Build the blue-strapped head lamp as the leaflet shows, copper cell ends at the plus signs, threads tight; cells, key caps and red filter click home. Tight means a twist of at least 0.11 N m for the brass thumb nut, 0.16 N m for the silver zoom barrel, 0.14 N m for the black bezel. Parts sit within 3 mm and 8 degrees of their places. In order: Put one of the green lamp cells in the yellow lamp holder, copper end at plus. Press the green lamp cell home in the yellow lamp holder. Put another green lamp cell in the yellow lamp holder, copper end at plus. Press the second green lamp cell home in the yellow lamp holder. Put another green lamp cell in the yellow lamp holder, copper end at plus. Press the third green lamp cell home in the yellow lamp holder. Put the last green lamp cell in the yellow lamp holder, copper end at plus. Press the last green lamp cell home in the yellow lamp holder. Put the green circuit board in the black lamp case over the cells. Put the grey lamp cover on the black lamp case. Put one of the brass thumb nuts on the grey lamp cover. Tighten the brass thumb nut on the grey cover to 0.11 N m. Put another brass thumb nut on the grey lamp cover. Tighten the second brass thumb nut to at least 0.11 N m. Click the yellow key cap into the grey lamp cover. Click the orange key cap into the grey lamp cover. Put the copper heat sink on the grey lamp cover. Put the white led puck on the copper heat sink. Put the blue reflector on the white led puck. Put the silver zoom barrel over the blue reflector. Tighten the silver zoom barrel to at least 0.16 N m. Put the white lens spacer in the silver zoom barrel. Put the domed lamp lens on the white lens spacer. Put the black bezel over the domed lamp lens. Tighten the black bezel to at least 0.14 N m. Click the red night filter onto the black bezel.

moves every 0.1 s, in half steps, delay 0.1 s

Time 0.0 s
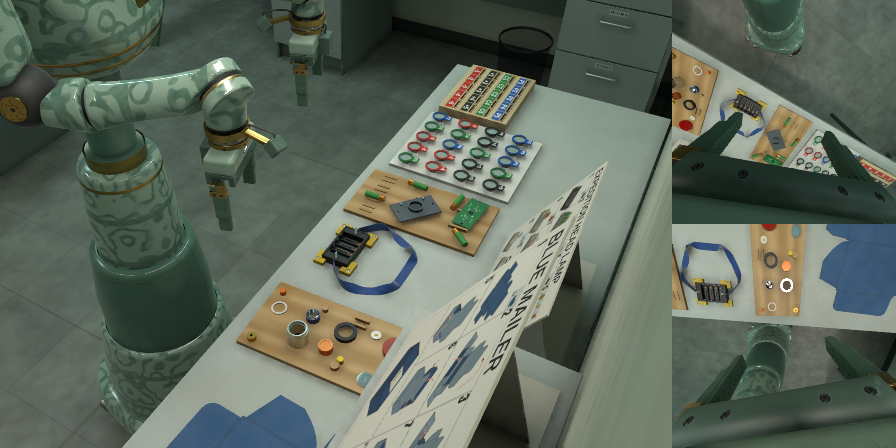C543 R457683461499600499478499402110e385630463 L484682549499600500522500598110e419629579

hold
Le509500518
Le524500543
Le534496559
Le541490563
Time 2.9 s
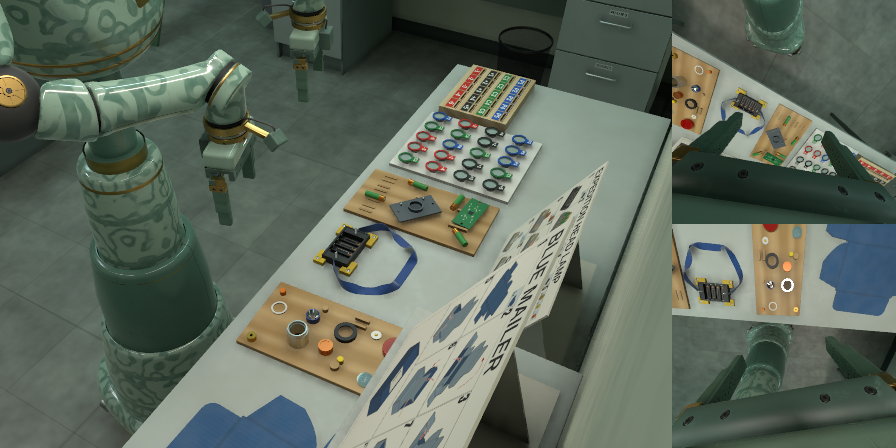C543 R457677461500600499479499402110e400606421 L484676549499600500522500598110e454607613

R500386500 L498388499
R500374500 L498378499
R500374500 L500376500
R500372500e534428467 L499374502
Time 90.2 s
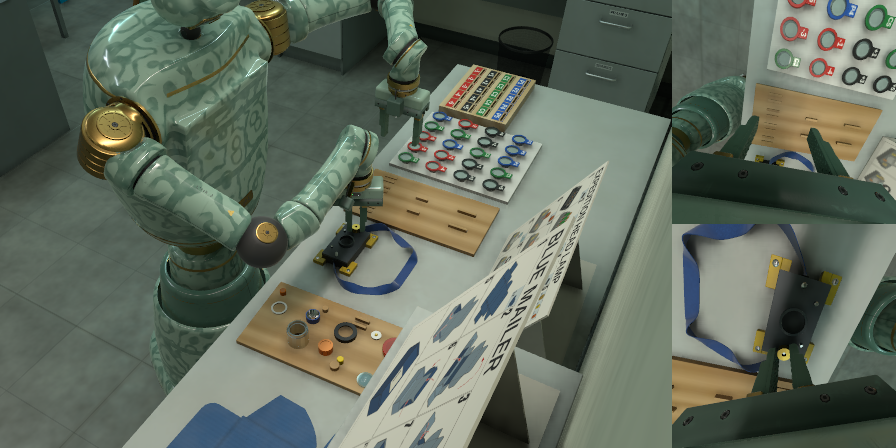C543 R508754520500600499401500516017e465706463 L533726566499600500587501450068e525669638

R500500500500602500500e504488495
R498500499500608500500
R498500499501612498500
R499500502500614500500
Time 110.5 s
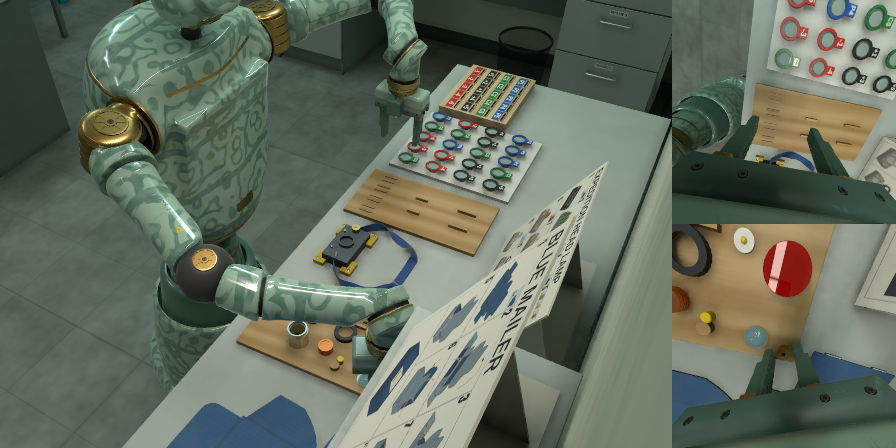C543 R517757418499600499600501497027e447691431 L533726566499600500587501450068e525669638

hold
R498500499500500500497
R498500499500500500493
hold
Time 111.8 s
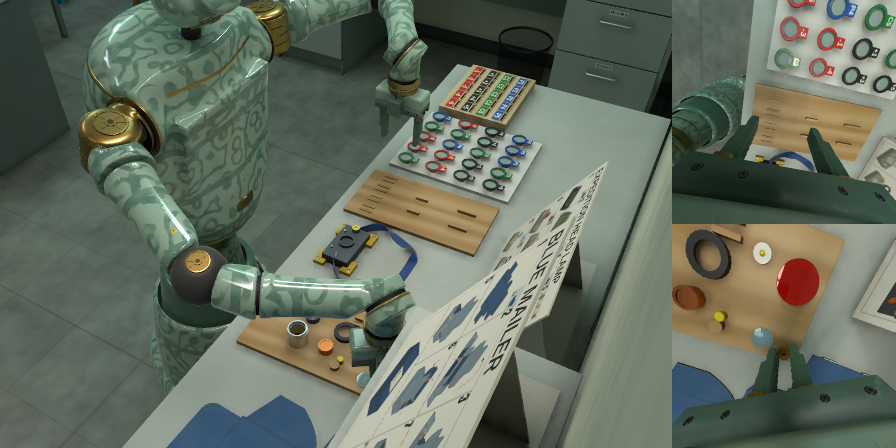C543 R515751424500600499598500519017e443690428 L533726566499600500587501450068e525669638

R474468603501400503500e485492489
R471478611501392503500
R471484611502390501500
R473488611502390501500
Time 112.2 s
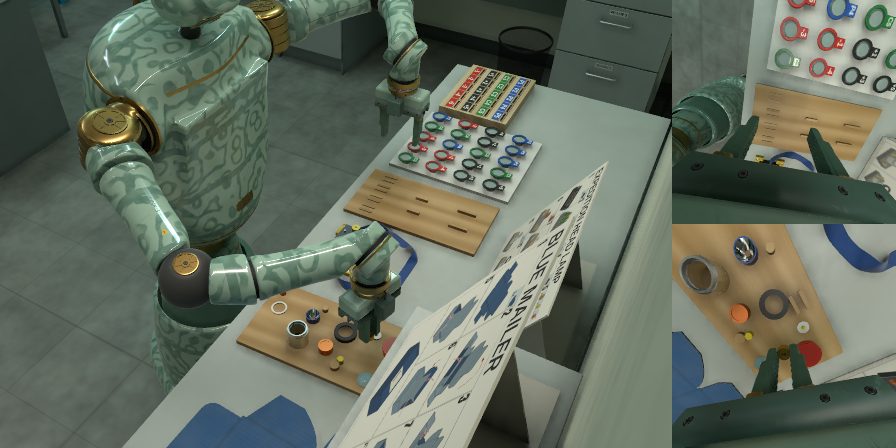C543 R510746447500600499556501583017e441690426 L533726566499600500587501450068e525669638

R473490613501390503500
R471492612499390502500
R471496612500390500500
R473498611502392501500
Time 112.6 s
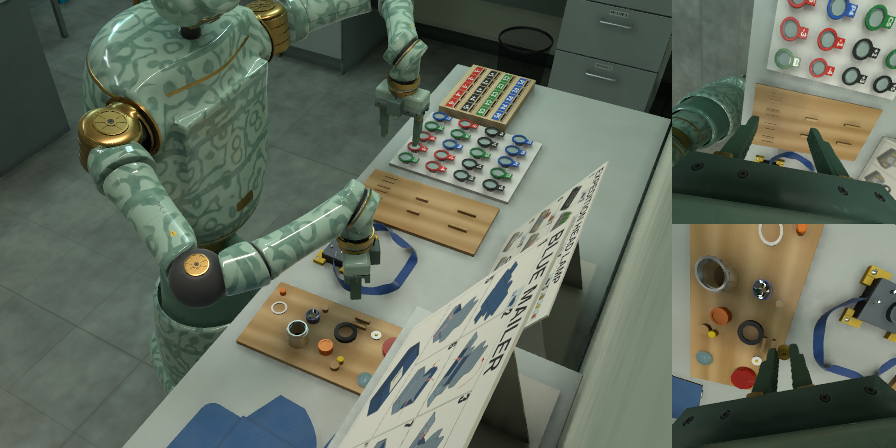C543 R504744472501600499475501597017e445693430 L533726566499600500587501450068e525669638

R474502609501392503500
R473508607499392502500
R475514599500400500500
R480522576502426501500
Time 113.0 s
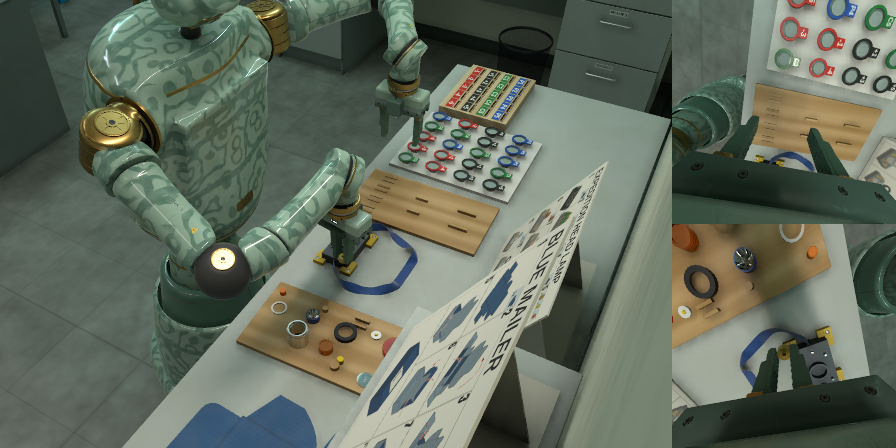C543 R499746495500600499413501549017e453699440 L533726566499600500587501450068e525669638

R489526549502454501500
R495516523500478500500
hold
hold
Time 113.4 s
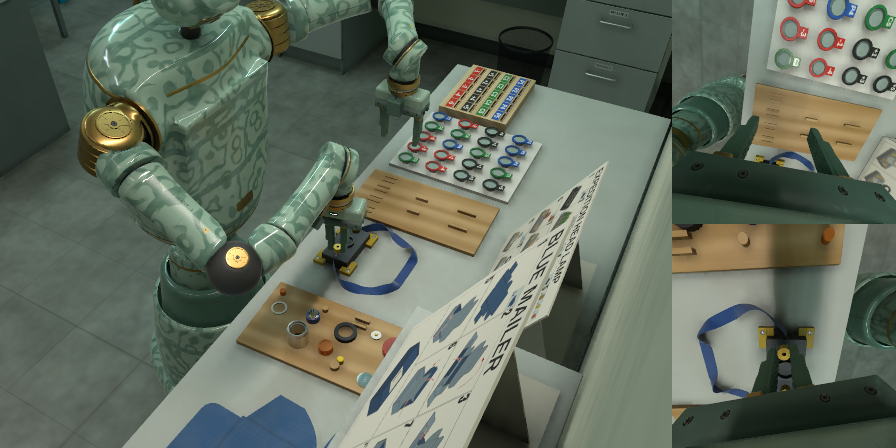C543 R498750501500600499404500529017e455703445 L533726566499600500587501450068e525669638

R498500499
hold
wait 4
R497500501
R496502501
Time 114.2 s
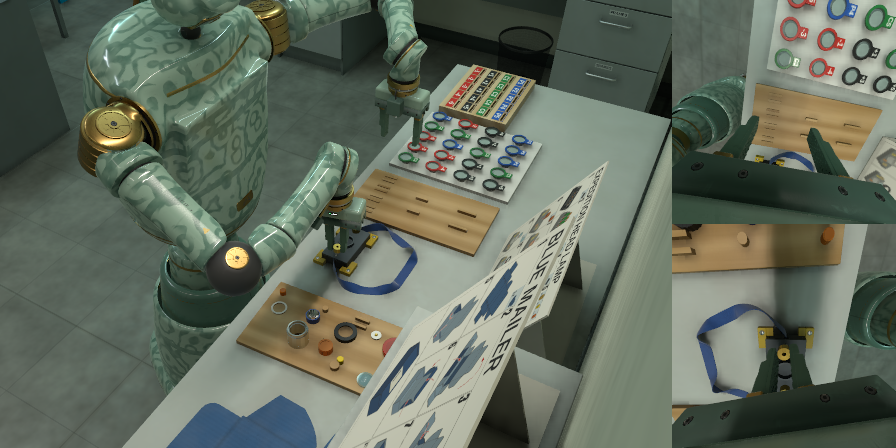C543 R497750501500600499404500529017e455703444 L533726566499600500587501450068e525669638

R496506499
R498510499
R500512500
R499512502
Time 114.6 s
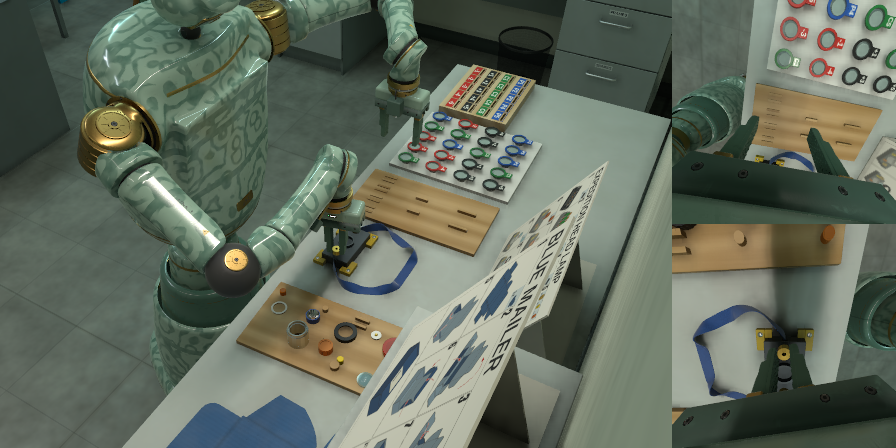C543 R497752501500600499404500529017e454705445 L533726566499600500587501450068e525669638

R497508501
hold
R500500500
hold
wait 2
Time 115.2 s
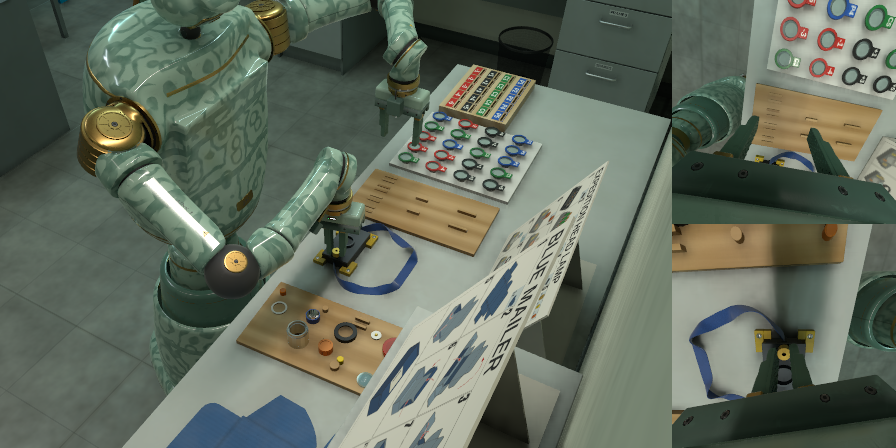C543 R497753501500600499404500529017e454706445 L533726566499600500587501450068e525669638

R500500500502506501500
R500500500502542501500e499500497
R500500500500582500500
R500500500500604500500
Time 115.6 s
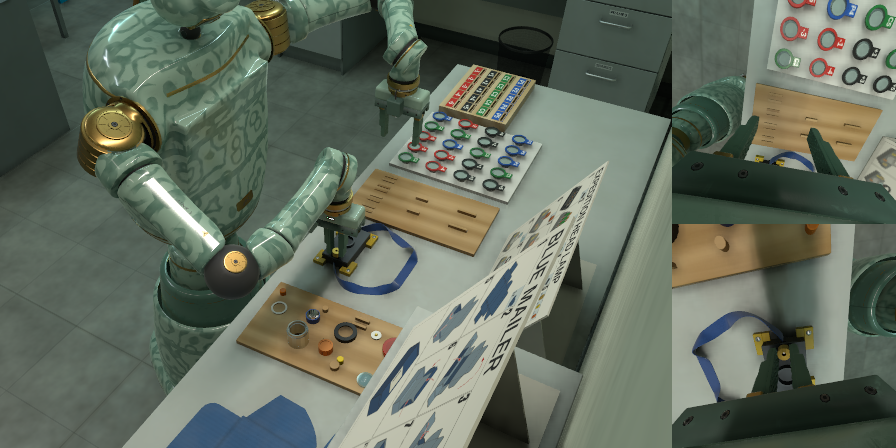C543 R497753501500600499418500558017e454704444 L533726566499600500587501450068e525669638

R500500500500612500500
R500500500500616500500e506480494
R500500500500616500500
R500500500500616500500
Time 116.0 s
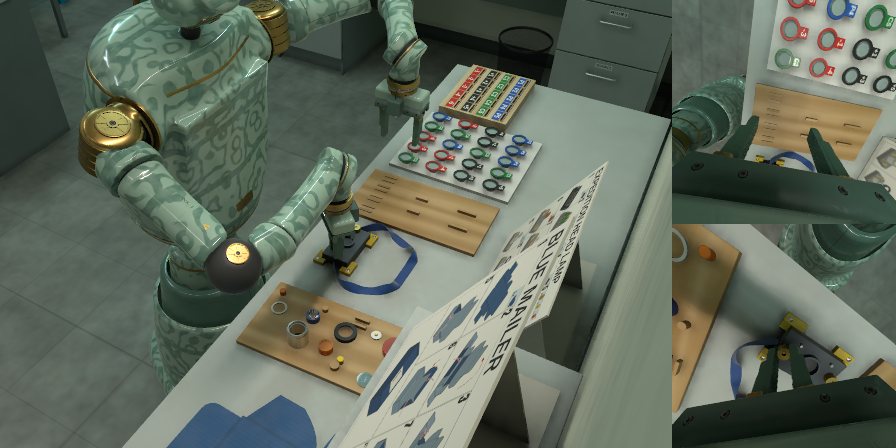C543 R497753501500600499492501600017e455699443 L533726566499600500587501450068e525669638

R500500500500616500500
R500500500500616500500e503482497
R500500500500616500500
R500500500500616500500
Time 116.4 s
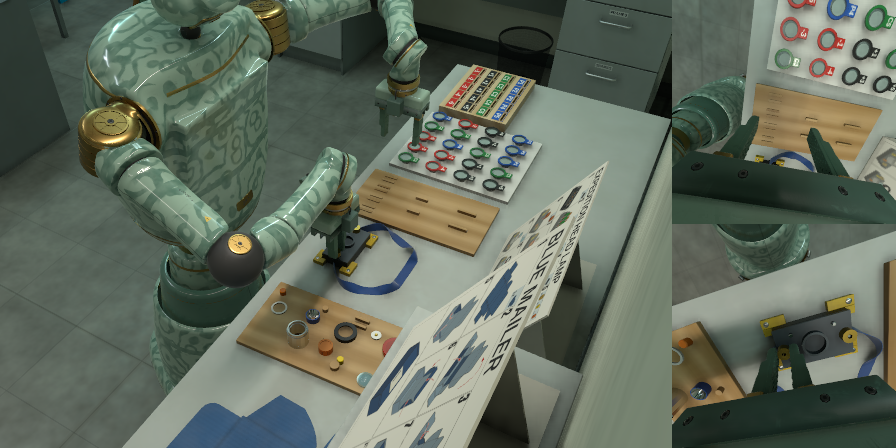C543 R497753502500600499572500569017e457694442 L533726566499600500587501450068e525669638

R500500500500618500500
R500500500500616500500
R500500500500614500500
R500500500500616500500e506482500
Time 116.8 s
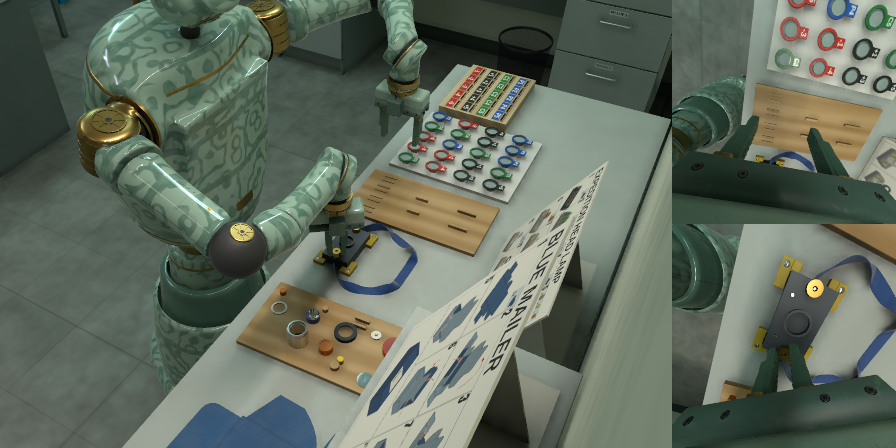C543 R497753502500600500599500488017e458688442 L533726566499600500587501450068e525669638

R500500500500616500500
R500500500500616500500
R500500500500616500500
R500500500500618500500
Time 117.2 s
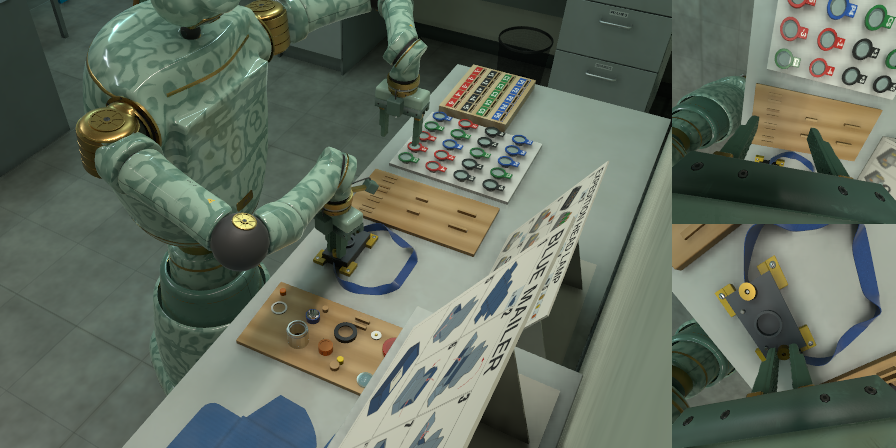C543 R497753502500600499553499415017e460683442 L533726566499600500587501450068e525669638

R500500500500616500500e504482501
R500500500500616500500
R500500500500616500500
R500500500500618500500
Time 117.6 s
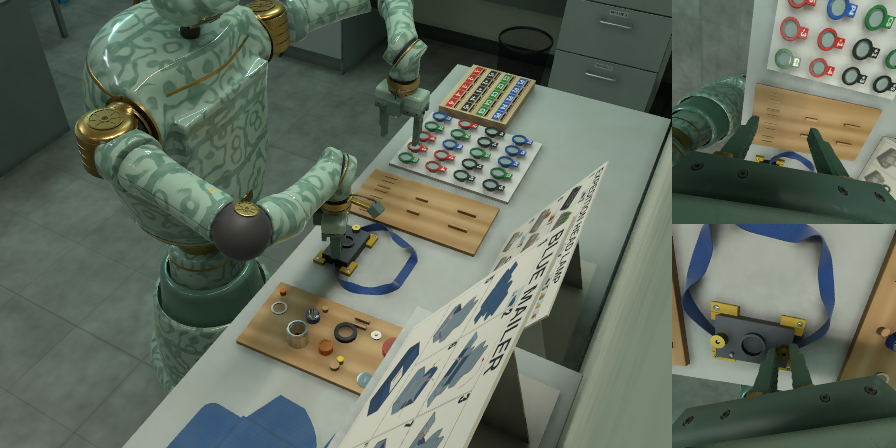C543 R497753501500600499468499405017e461679442 L533726566499600500587501450068e525669638

R500500500500614500500
R500498500500604500500
R500498500500586500510
R500498500501550498507e499494497
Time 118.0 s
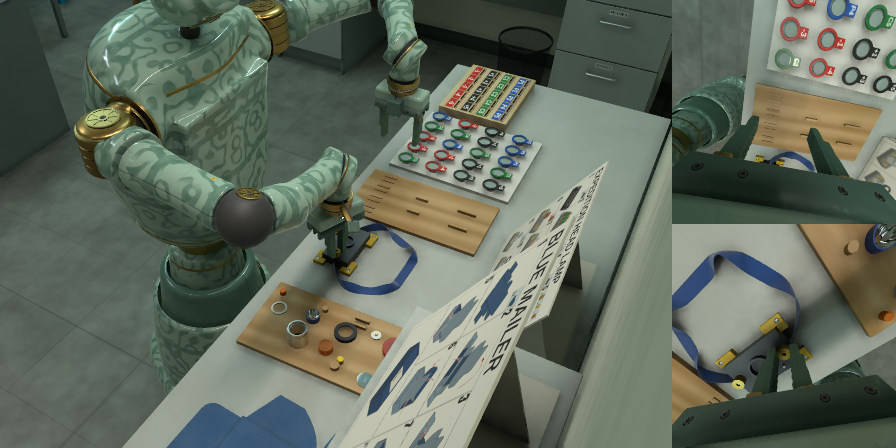C543 R497753501500600499410500455027e463673444 L533726566499600500587501450068e525669638

hold
R498498499500502500500
R498498499500494500500
R500500500500458500500
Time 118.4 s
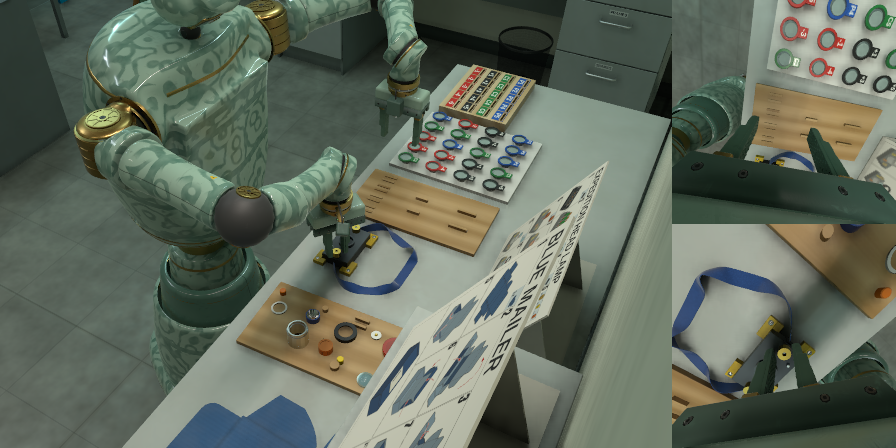C543 R497753501501600500408500461024e462673443 L533726566499600500587501450068e525669638

R500500500500420500500
R498498499500400500500
R497498501500390500500
R499500502500388500500
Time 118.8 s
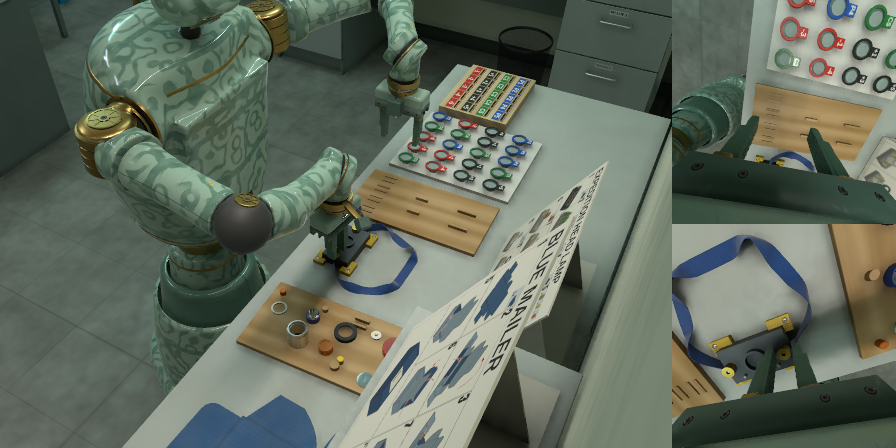C543 R497753501500600500456500410024e461677442 L533726566499600500587501450068e525669638

R500500500498388499500
R500500500498388499500e493530496
R498500499500386500500
R498500499500386500500
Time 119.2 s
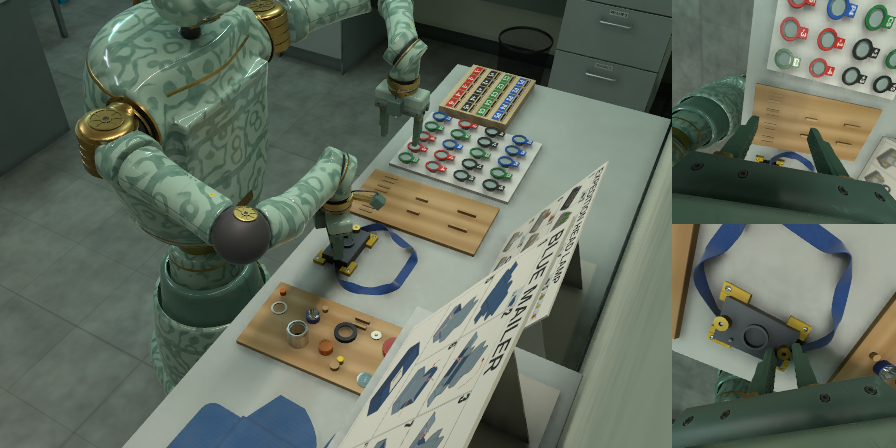C543 R497753501500600500539500408024e460683441 L533726566499600500587501450068e525669638

R500500500498388499500
R499500502498388499500
R499500502500388500500
R498500499500388500500
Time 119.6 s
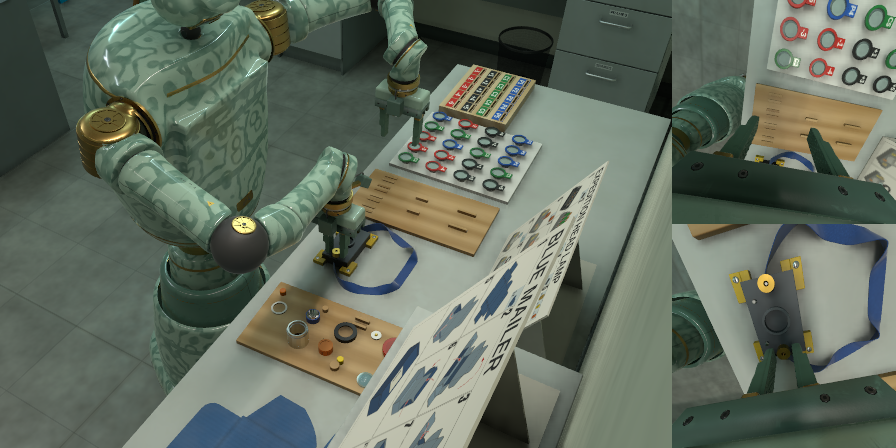C543 R497753502500600500595500470024e459688442 L533726566499600500587501450068e525669638

R499498497501386498500
R500498500501388498500e491528501
R499500502500388500500
R499500502498388499500
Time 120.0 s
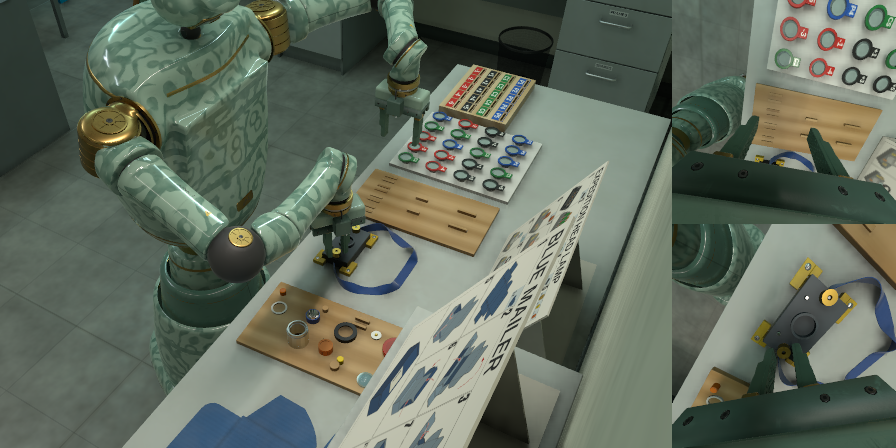C543 R497753501500600500585500553024e457693442 L533726566499600500587501450068e525669638

R500500500498388499500
R498500499500388500500
R498500499500388500500e491530503
R500500500501388498500
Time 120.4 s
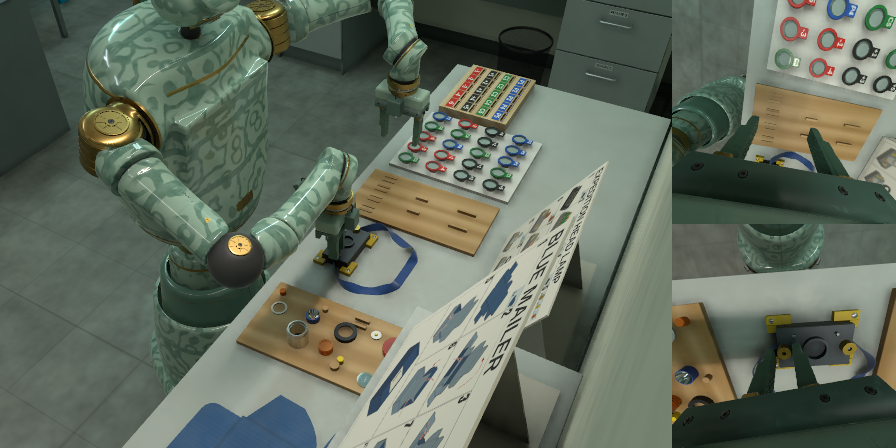C543 R497753501500600499516501599024e456698443 L533726566499600500587501450068e525669638

R499500502501388498500
R498500499500386500500
R498498499500386500500
R500500500500388500500
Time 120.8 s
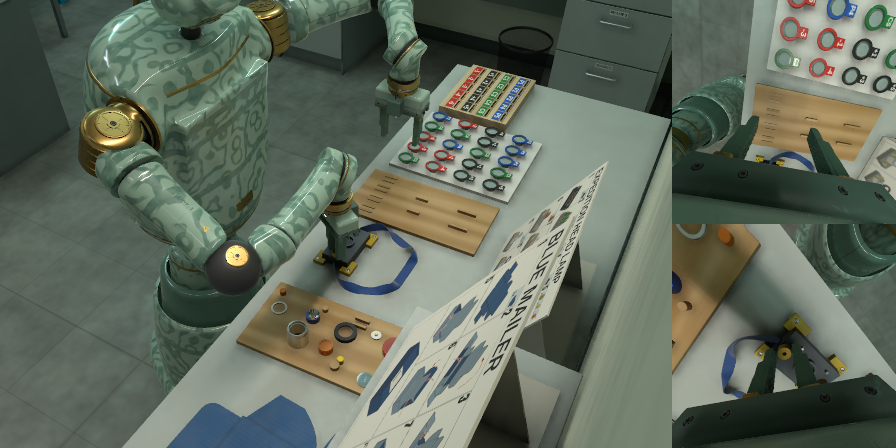C543 R497753501500600500435500576024e454703444 L533726566499600500587501450068e525669638

R499500502498390499500e493526510
R499500502501400498500
R497500501500418500485
R498500499498452499500
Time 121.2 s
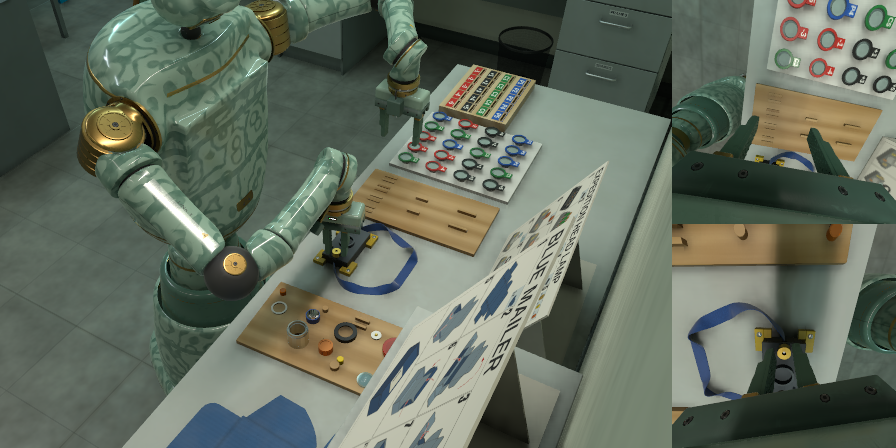C543 R497753501500600500401500512022e453708445 L533726566499600500587501450068e525669638

R500498500500484500500
hold
hold
hold
R499498502500542500500
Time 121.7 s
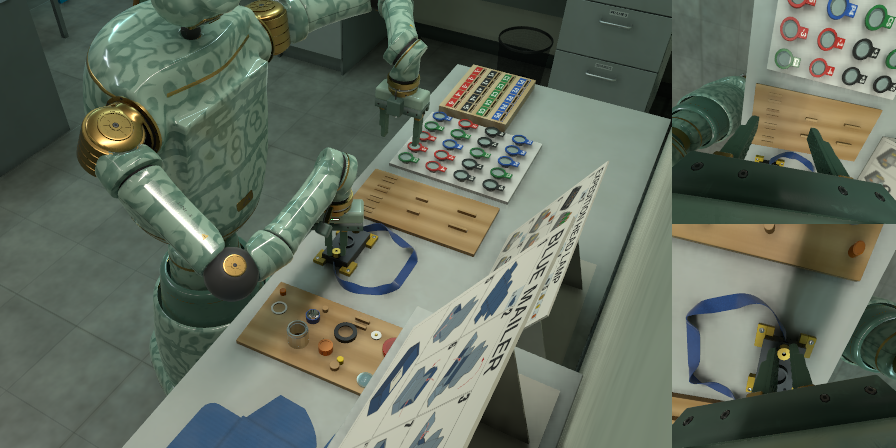C543 R497753501500600499400500505017e453708446 L533726566499600500587501450068e525669638

R499500502500584500500
R500500500500604500500e504484493
R500500500500610500500
R500500500500612500500
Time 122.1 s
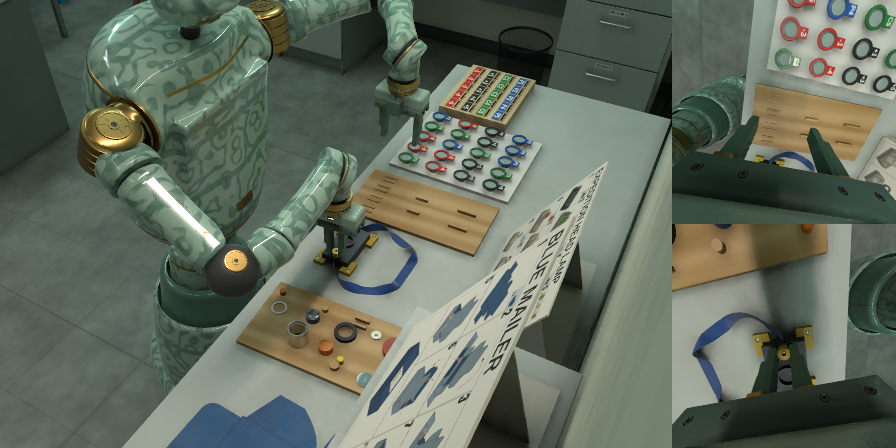C543 R497753501500600499422500562017e454704444 L533726566499600500587501450068e525669638

R500500500500612500500
R500500500500612500500e504482493
R500500500500612500500
R500500500500612500500
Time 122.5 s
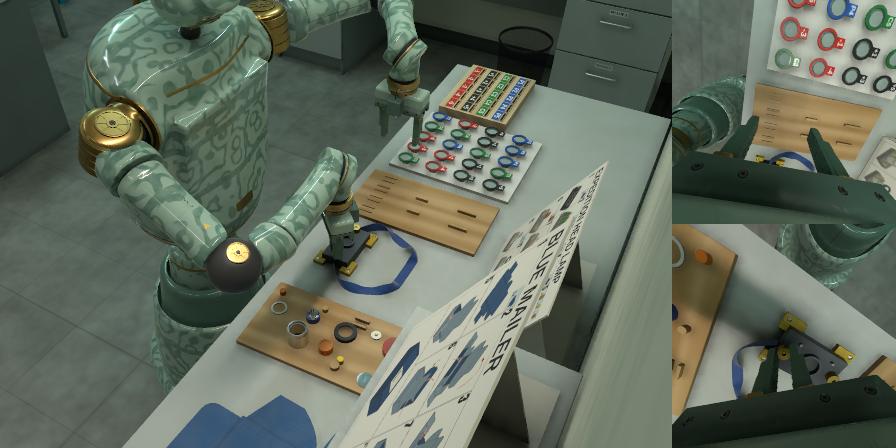C543 R497753501500600499495501600017e456699443 L533726566499600500587501450068e525669638

R500500500500614500500
R500500500500612500500e505482497
R500500500500614500500
R500500500500612500500
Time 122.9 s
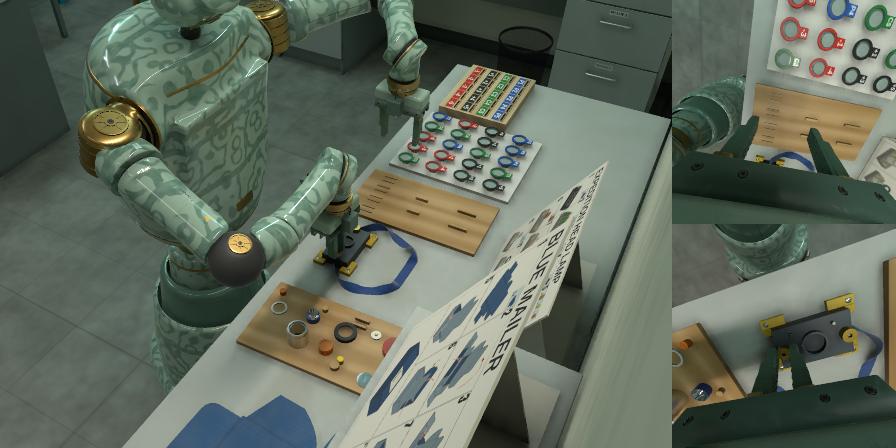C543 R497753502500600500573500568017e457694442 L533726566499600500587501450068e525669638

R500500500500612500500
R500500500500614500500
R500500500500612500500e504482499
R498500499500612500500
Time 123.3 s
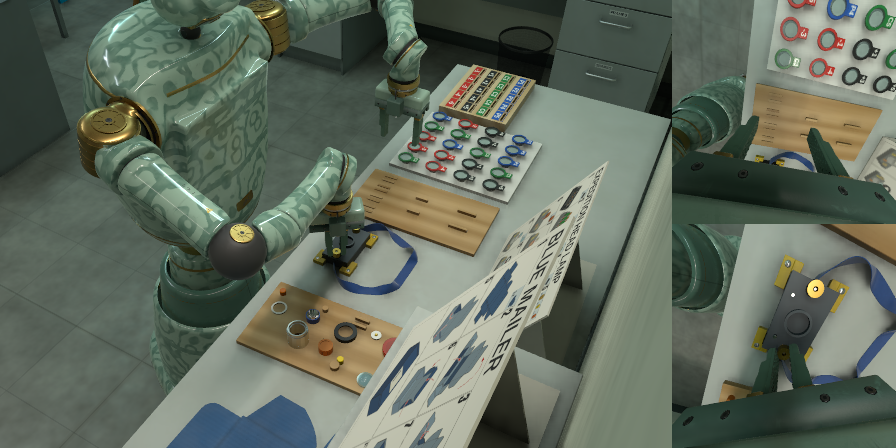C543 R497753502500600500599500489017e458689441 L533726566499600500587501450068e525669638

R498500499500612500500
R498500499500612500500
R500500500500612500500
R500500500500612500500
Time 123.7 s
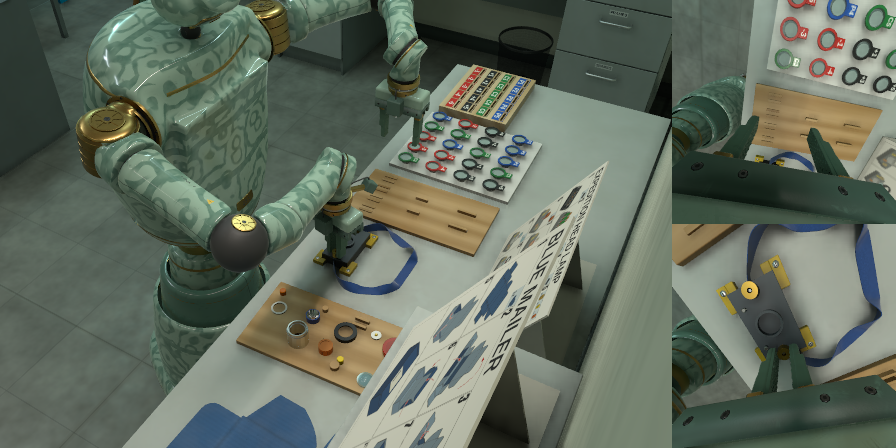C543 R497753501501600499557499418017e460683442 L533726566499600500587501450068e525669638

R500500500500614500500e506482502
R500500500502614501500
R500500500502612501500
R500500500500612500500
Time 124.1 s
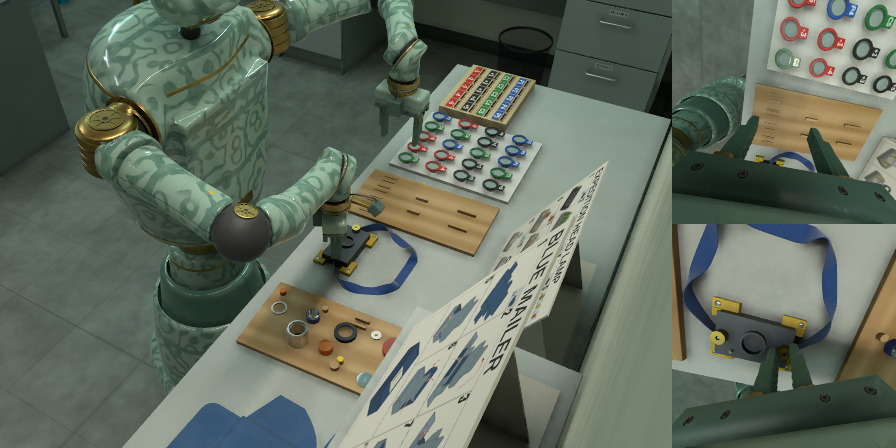C543 R497753501500600500474500403017e461679442 L533726566499600500587501450068e525669638

R500500500500610500500
R498498499500600500500
R498496499500584500510e503486503
R500496500500548500507
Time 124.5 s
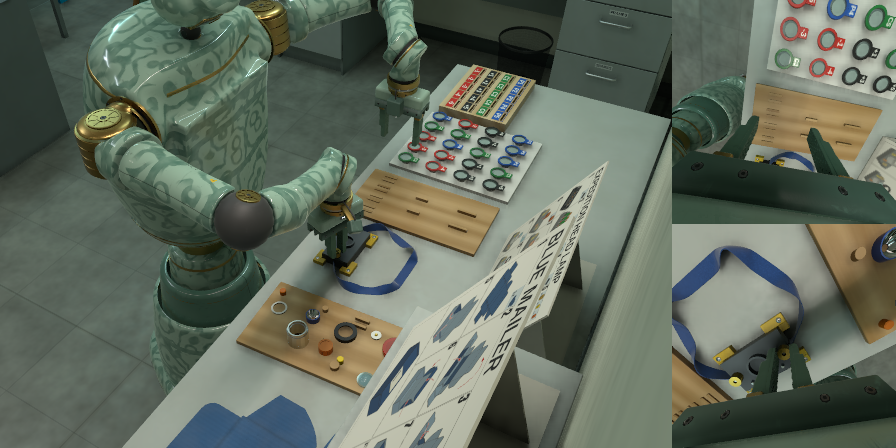C543 R497753501500600499413500450019e462674443 L533726566499600500587501450068e525669638

R500498500500508500500
R499500502500460500500
R499500502500420500500
R500498500500398500500
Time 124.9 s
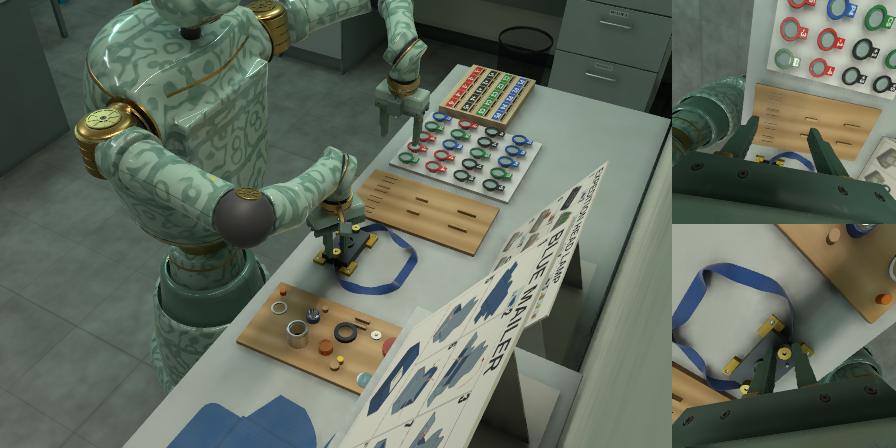C543 R497753502500600499418500443024e462676443 L533726566499600500587501450068e525669638

R498500499500392500500
R498500499500388500500
R498500499500386500500
R500500500500388500500
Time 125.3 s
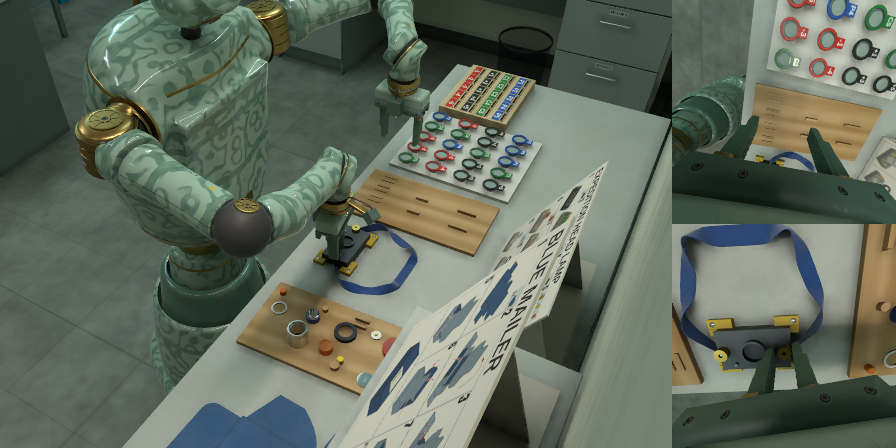C543 R497753501500600500487500401024e461680442 L533726566499600500587501450068e525669638

R499500502500388500500
R499498502500388500500e492528498
R500500500501388498500
R498500499499388497500
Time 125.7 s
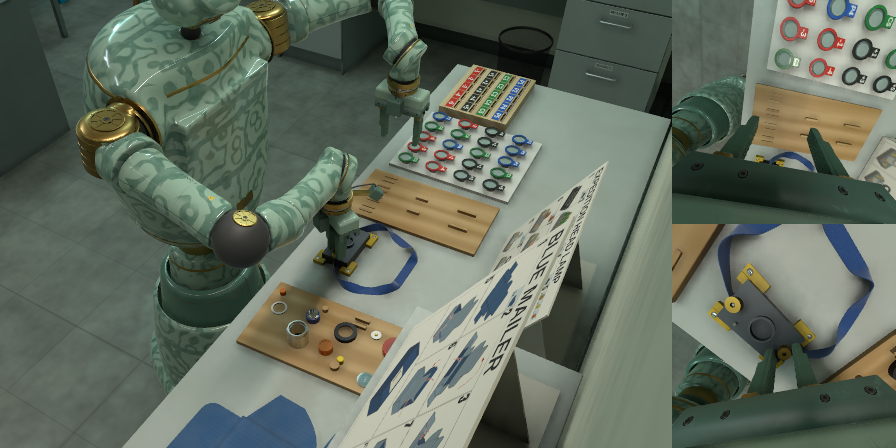C543 R497753502500600500566500425024e459686441 L533726566499600500587501450068e525669638

R498500499498388499500
R500500500500388500500
R500500500500388500500
R498500499498388499500e493526502
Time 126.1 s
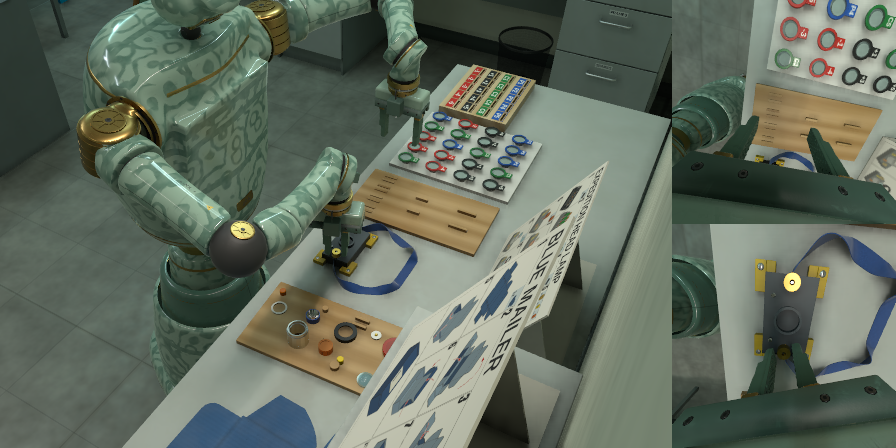C543 R497753501500600500600500502024e458690441 L533726566499600500587501450068e525669638

R499498502501388498500
R499498502501388498500
R500500500498388499500
R500500500498388499500
